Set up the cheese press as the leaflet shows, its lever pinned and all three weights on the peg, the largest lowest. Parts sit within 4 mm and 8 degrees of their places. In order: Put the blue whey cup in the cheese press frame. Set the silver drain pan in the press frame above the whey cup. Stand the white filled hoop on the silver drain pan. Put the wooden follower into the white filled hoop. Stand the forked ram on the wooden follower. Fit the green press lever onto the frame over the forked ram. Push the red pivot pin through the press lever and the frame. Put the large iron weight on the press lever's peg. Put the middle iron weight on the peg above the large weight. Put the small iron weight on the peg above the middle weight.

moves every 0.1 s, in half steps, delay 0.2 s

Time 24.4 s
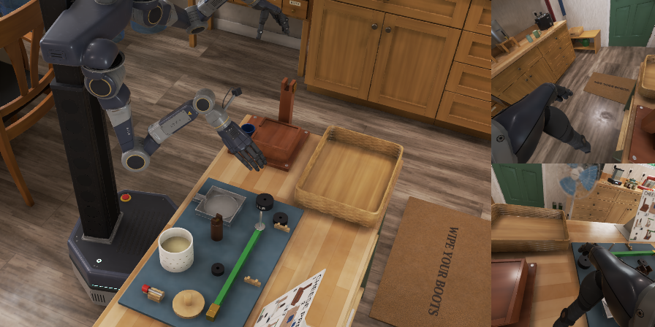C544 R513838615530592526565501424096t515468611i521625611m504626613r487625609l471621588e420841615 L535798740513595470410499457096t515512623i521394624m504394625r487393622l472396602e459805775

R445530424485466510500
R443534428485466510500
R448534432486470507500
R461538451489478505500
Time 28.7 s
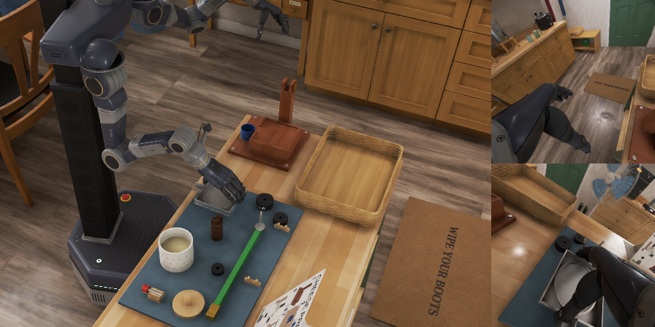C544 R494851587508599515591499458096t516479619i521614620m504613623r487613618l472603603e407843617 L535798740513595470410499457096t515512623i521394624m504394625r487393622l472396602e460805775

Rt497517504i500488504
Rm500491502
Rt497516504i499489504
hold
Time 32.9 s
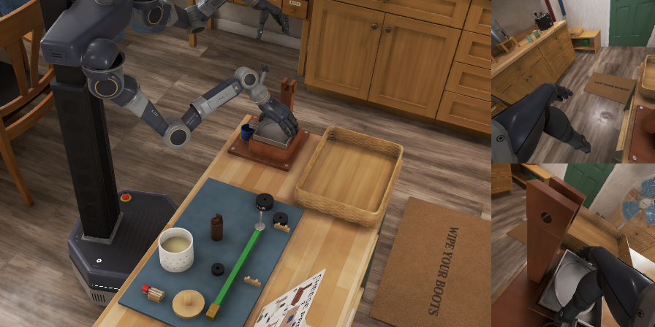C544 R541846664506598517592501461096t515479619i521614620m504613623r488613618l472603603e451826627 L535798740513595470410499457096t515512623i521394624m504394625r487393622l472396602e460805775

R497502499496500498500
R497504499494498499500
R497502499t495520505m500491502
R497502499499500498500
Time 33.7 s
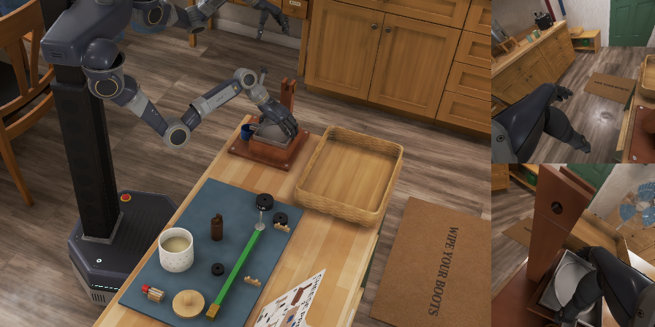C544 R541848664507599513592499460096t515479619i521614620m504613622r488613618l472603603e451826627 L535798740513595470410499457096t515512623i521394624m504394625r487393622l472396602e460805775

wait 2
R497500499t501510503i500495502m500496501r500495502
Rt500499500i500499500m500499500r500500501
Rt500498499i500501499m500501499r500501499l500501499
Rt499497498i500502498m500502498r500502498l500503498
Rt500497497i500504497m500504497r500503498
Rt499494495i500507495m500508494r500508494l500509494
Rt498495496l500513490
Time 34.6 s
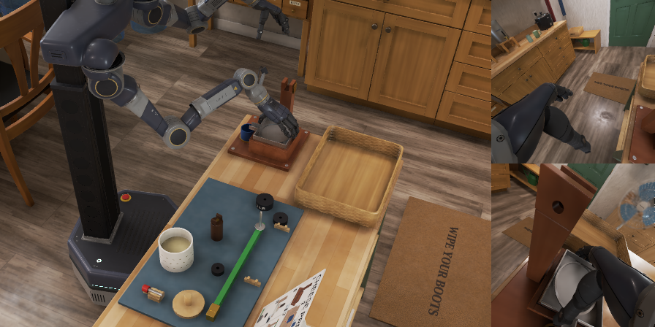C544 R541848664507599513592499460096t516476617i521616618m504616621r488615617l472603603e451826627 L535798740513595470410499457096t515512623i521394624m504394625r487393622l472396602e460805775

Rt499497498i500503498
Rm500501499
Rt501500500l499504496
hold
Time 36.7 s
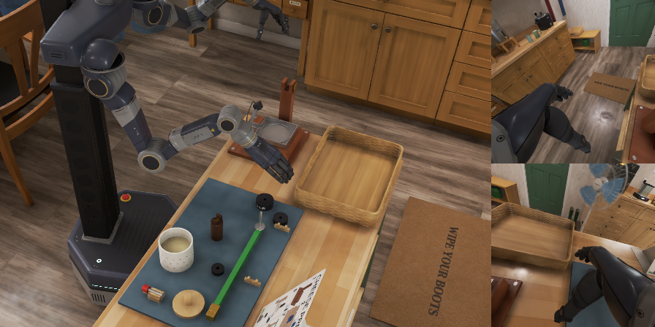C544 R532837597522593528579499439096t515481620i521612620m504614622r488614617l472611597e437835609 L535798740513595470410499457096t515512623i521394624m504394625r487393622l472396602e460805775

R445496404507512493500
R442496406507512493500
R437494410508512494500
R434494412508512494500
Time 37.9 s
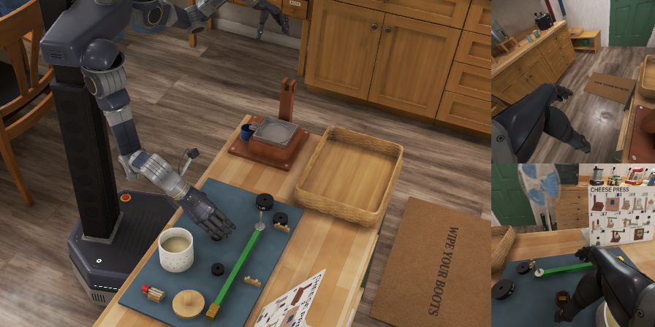C544 R489833542547582533559499419096t515481620i521612620m504614622r488614617l472611597e423839601 L535798739513595470410499457096t515512623i521394624m504394625r487393622l472396602e460805775

R400496450508514490500
R400496455508514490500
R399496460506514491500
R405500469506514491500
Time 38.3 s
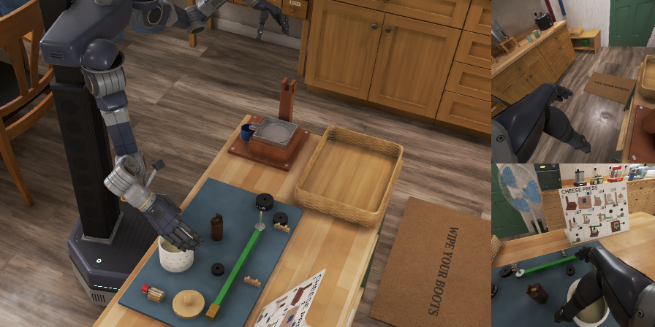C544 R468832530557576532550499413096t515481620i521612620m504614622r488614617l472611597e419839599 L535798739513595470410499457096t515512623i521394624m504394625r487393622l472396602e460805775

R437516483504510492500
R471530496504506495500
R491524501
hold
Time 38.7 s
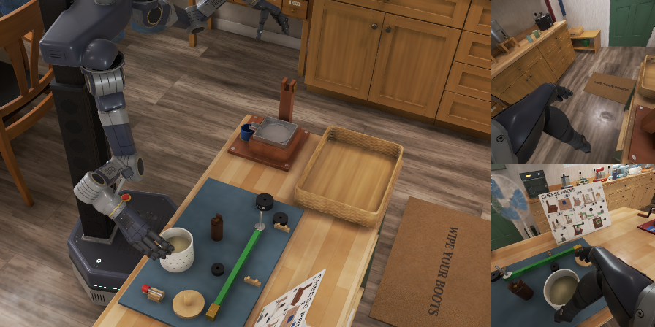C544 R452834525564571529542500409096t515481620i521612620m504614622r488614617l472611597e417839597 L535797739513595470410499457096t515512623i521394624m504394625r487393622l472396602e460805775

hold
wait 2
R509514506
R518530509
R521536512
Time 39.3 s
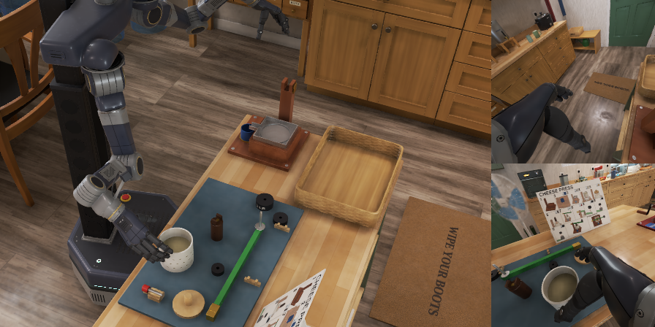C544 R451837525565571529541500409096t515481620i521612620m504614622r488614617l472611597e416840599 L535798739513595470410499457096t515512623i521394624m504394625r487393622l472396602e460805775

R520536511
R517532510
R515528507
R515528507
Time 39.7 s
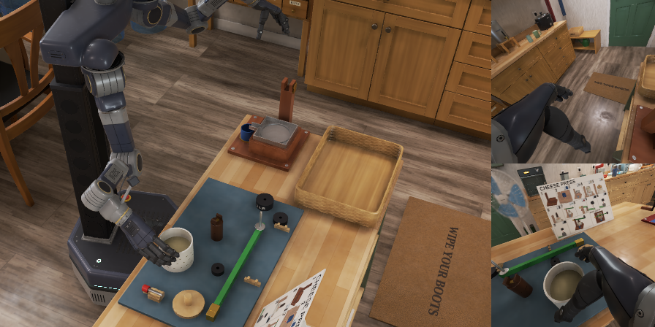C544 R456844527564571529541500409096t515481620i521612620m504614622r488614617l472611597e414841605 L535798739513595470410499457096t515512623i521394624m504394625r487393622l472396602e460805775

R512524506
R505514504
hold
hold
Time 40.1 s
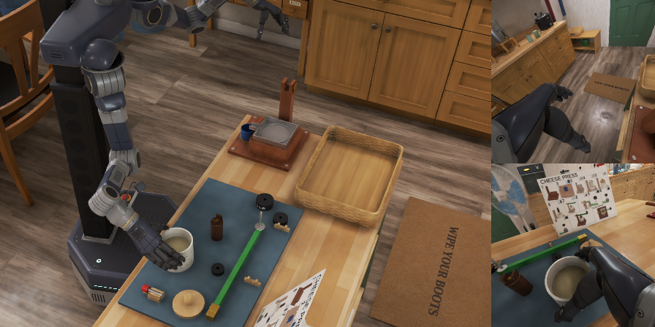C544 R459850528564571529541500409096t515481620i521612620m504614622r488614617l472611597e413842609 L535798739513595470410499457096t515512623i521394624m504394625r487393622l472396602e460805775

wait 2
Rt500509504i500492504m500491503r500492504l501488508
Rt500513505i500489505m500487504r500488504l501487508
Rt500512504i500489504m500488503r500488503
Rt500499500i500501500m500502500r500496501l500501500
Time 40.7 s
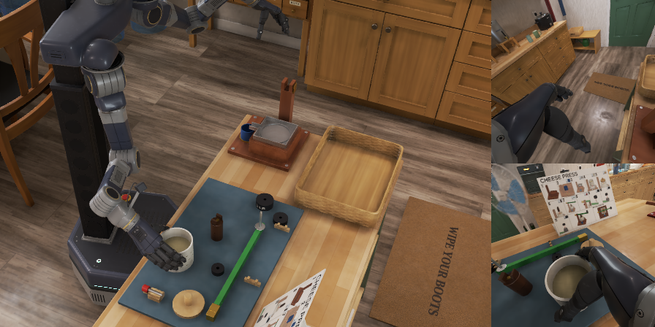C544 R460851529564571529541500409096t515483620i521611621m504611623r488613618l472609599e413842609 L535798739513595470410499457096t515512623i521394624m504394625r487393622l472396602e460805775

Rt500510502i500495501m500503499
Rt501523504i499489503m500499500
Rt501532504i499482504m500494501
Ri499483504
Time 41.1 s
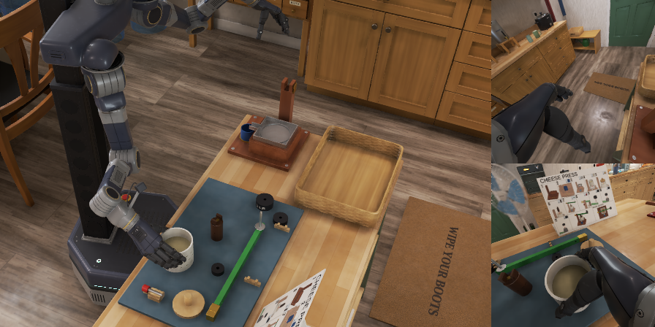C544 R459851529565571529541500409096t515487622i521609623m504606625r488603621l472601604e413842609 L535798739513595470410499457096t515512623i521394624m504394625r487393622l472396602e460805775

Rt501531503i499476506m500488501r500494500l500497502
hold
R500498500i499475506
R499496503i499476506m500490501r500496501
R499482503
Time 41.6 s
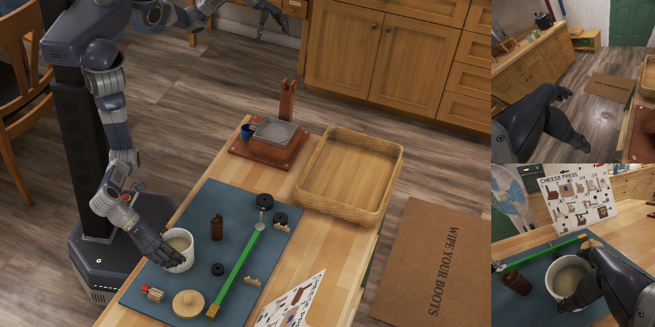C544 R460850528565571529541500409096t514492624i521609623m504603625r488600621l473599605e413842609 L535798739513595470410499457096t515512623i521394624m504394625r487393622l472396602e460805775

R498458501
R497442499t504533504i499474506
R496440498
R497456499
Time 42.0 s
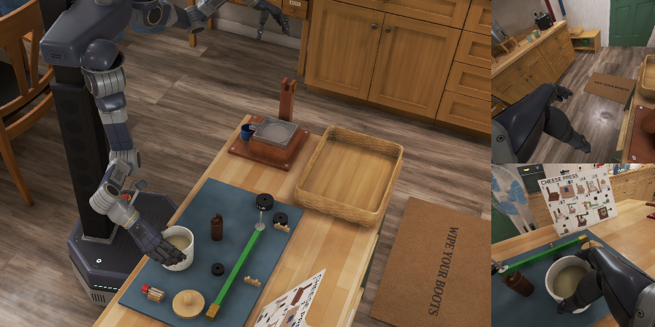C544 R460847529564571529541500409096t513492624i521608623m504602626r487599622l473598606e413842608 L535798739513595470410499457096t515512623i521394624m504394625r487393622l472396602e460805775

R498478501
hold
R497496499
hold
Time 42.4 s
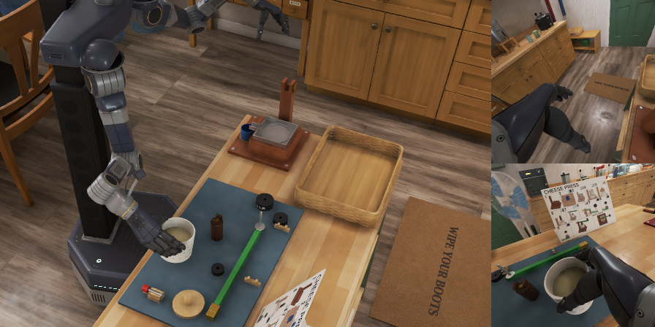C544 R460838529564571529541500409096t514493624i521605624m504601626r487597622l473598606e415841604 L535797739513595470410499457096t515512623i521394624m504394625r487393622l472396602e460805775

hold
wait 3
R497498502
hold
hold
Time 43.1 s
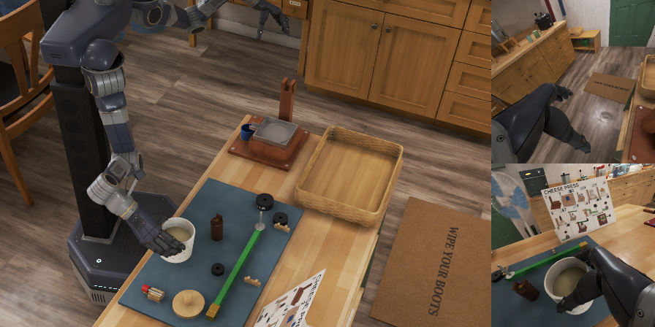C544 R460838528564571529541500409096t514493624i521605624m504601626r487597622l473598606e415841604 L535798739513595470410499457096t515512623i521394624m504394625r487393622l472396602e460805775

R498496501
hold
R502492503
R517474510
R535452519499498498500t503531503
R553436527e510494486
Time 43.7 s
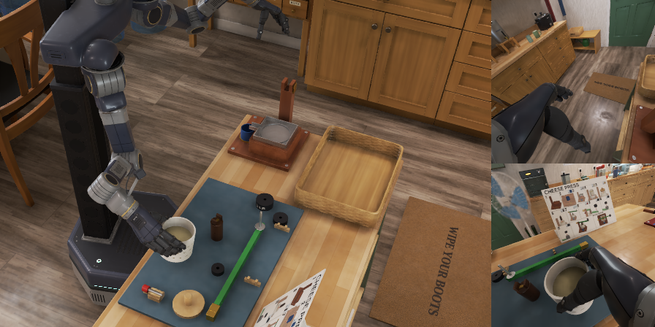C544 R460837529564571529541500409096t514493624i521605624m503601626r487597622l473598606e415841604 L535797739513595470410499457096t515512623i521394624m504394625r487393622l472396602e460805775

R564428533501498497500
R576436542501496497500
R581452551501494497500
R584474558501496497500
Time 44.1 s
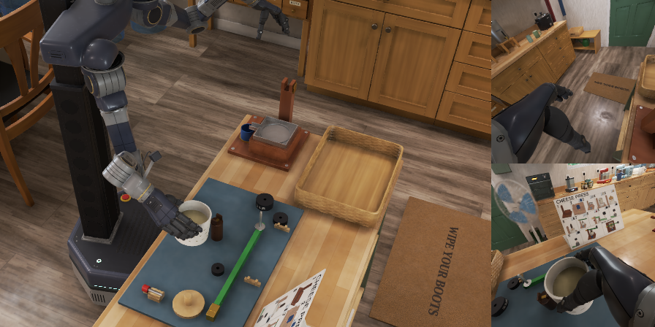C544 R473824535565570530542500409095t514493624i520605624m503601626r487597622l473598606e418840602 L535798739513595470410499457096t515512623i521394624m504394625r487393622l472396602e460805775

R583490564501496494500
R581500571501496494500
R579500575501496497500
R574500578501496497500
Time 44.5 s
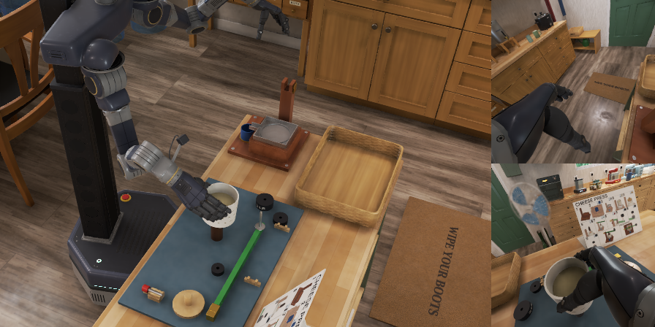C544 R493820548565568533546499411095t514493624i520605624m504601626r487597622l473598606e421840604 L535798739513595470410499457096t515512623i521394624m504394625r487393622l472396602e460805775

R569500581499496496500
R565500584499496496500
R563498588502496496500
R557500589502496496500
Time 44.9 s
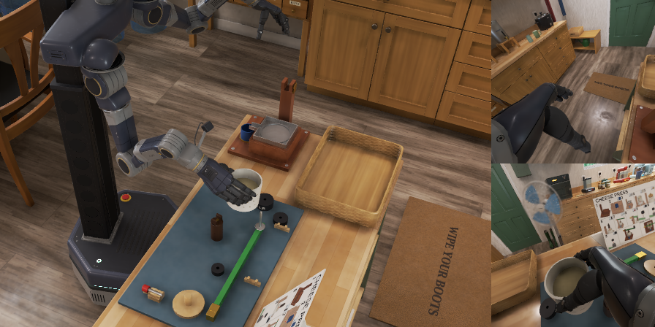C544 R510821566566567535548498412095t514493624i520605624m504601626r487597622l473598606e420841609 L535798739513595470410499457096t515512623i521394624m504394625r487393622l472396602e460805775

R552500593501496497500
R547500596501496497500
R544500598502494496500
R538502600
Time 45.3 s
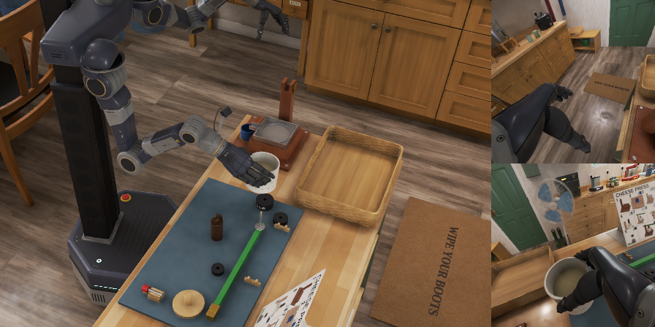C544 R523822586566566537551498414095t514493624i520605624m504601626r487597622l473598606e420841613 L535798739513595470410499457096t515512623i521394624m504394625r487393622l472396602e460805775

R532500602501496497500t504530503r500498500
R526500604502496496500
R520500606502496496500
R515502606501494497500
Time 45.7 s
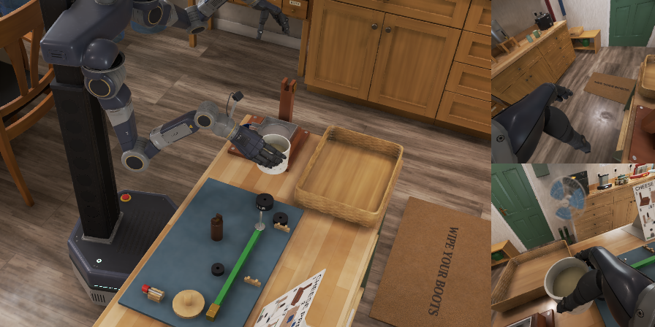C544 R532822609566564540554497416095t515493624i520605624m504601626r487597622l473598606e422841615 L535798740513595470410499457096t515512623i521394624m504394625r487393622l472396602e460805775

R513500606501494497500
R505500606502496496500
R498502606502496496500
R494504607501496497500t502530503m501493500r500497500
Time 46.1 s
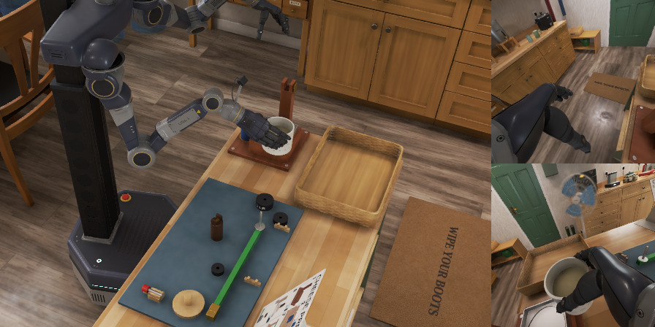C544 R536823633566562543556497418095t515493624i520605624m504601626r487597622l473598606e425840619 L535798740513595470410499457096t515512623i521394624m504394625r487393622l472396602e460805775

R494506599501496497500
R494522568502496499500
R495534535502498499500t503530503i500479504r500500501
R495524511
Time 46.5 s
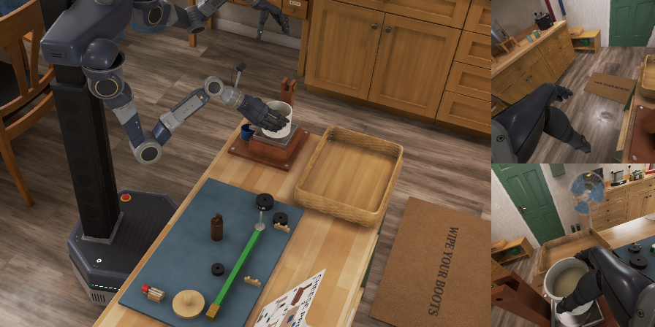C544 R536825656566561545559496419095t515492624i520604625m504600626r487596622l473598606e428839623 L535798740513595470410499457096t515512623i521394624m504394625r487393622l472396602e460805775

R496506501r500498500
hold
hold
hold
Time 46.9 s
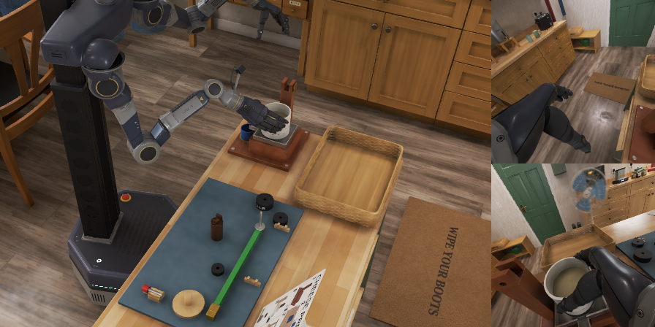C544 R535830659566560545559496419095t514492624i521603625m504600626r487596622l473598606e426840623 L535798740513595470410499457096t515512623i521394624m504394625r487393622l472396602e460805775

hold
hold
R497494495
hold
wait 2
